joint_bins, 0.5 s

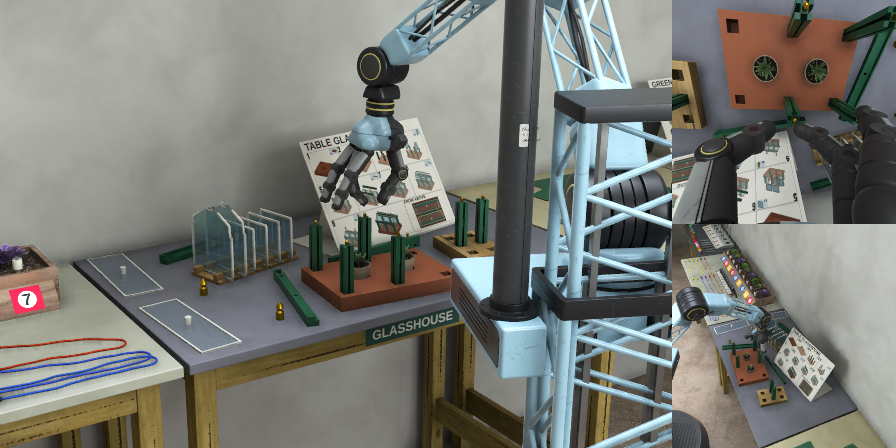R joints 3 34 36 101 -20 50 -68, 663 280 176, -1 7 -100, -31 95 7, 23, tips 0 -23 174, 30 100 174, 0 23 177, -30 98 175. Torso joints 471. Base. Camera -1418 648 792, 94 -13 -31, -14 -99 -1

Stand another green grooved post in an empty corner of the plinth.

157 125 123 126 130 133 102 49 128 126 129 128 141 119 128 129 129 128 142 118 128 128 128 128
